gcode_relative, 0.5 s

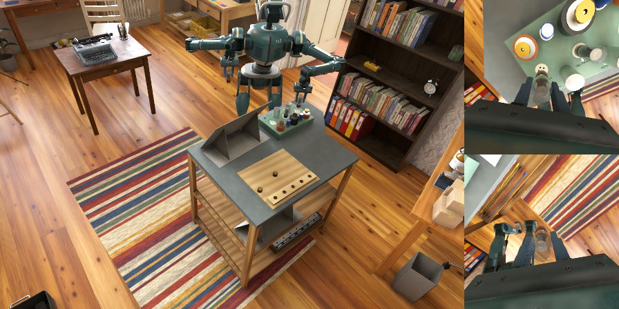R 319 -269 243, -1 0 -100, 12 -99 0, 36. L 436 204 145, 0 1 -100, -9 -100 -1, 36. Base. Camera 2104 -336 1282, -71 5 -70, 2 100 5

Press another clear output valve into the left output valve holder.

T1 G91 G1 X0.0 Y0.0 Z0.0 A0.0 B0.0 C0.0 S28.5
T2 G91 G1 X0.8 Y0.7 Z-26.3 A0.0 B0.1 C-0.5 S28.5
